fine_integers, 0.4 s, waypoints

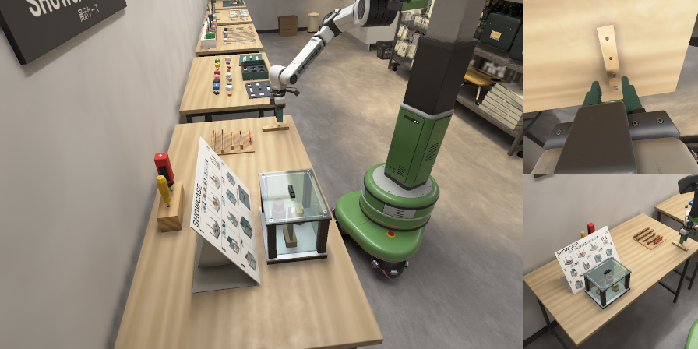R 511 -371 72, 0 0 -100, -34 -94 0, 39. Base. Camera 1187 867 768, -33 -73 -60, -90 44 -4
51087,-37099,7194,-30921,5482,1,3883,0,0,0

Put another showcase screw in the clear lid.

50882,-37573,7031,-31010,5480,12,3883,-2,-20,-1
